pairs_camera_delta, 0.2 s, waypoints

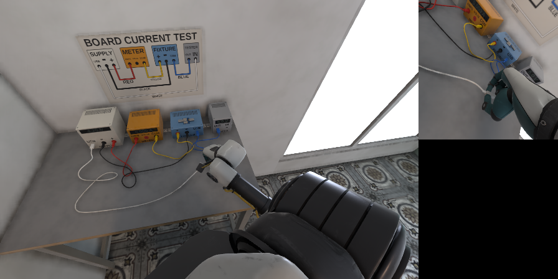R 5 111 758, 0 66 75, -49 -65 57, 0, tips 17 35 106, 20 53 108, 7 45 62, -10 42 56, -22 42 51. Base. Head -40 49. Camera 685, 0 -66 -75

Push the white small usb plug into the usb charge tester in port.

position x=+3 y=-1 z=+4 rotation rx=-0.2 ry=-0.1 rz=+0.1 thumb thumb_x=+3 thumb_y=+9 thumb_z=-5 index index_x=+1 index_y=-10 index_z=-7 middle middle_x=+0 middle_y=-1 middle_z=+1 ring ring_x=-1 ring_y=+1 ring_z=+0 little little_x=+0 little_y=+0 little_z=+0
